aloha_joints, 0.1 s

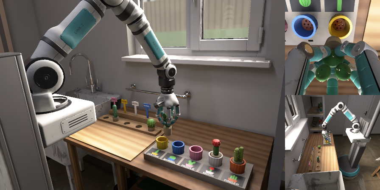R joints 20 40 107 1 33 -57, 543 -174 934, 0 1 -100, 81 59 1, 11, tips 0 -18 146, 19 -7 146, 8 13 146, -5 6 146, -16 -5 146. Torso joints 792. Base. Camera -286 -651 1383, 76 57 -31, 58 -81 -7
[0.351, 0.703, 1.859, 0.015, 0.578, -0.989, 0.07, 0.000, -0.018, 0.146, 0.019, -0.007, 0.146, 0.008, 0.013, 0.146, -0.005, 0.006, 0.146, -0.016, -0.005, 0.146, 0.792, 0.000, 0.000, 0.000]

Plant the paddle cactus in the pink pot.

[0.451, 0.714, 1.822, 0.005, 0.603, -1.079, 0.00, 0.000, -0.013, 0.144, 0.012, -0.003, 0.142, 0.007, 0.009, 0.144, 0.000, 0.000, 0.142, -0.011, -0.006, 0.144, 0.792, 0.000, 0.000, 0.000]
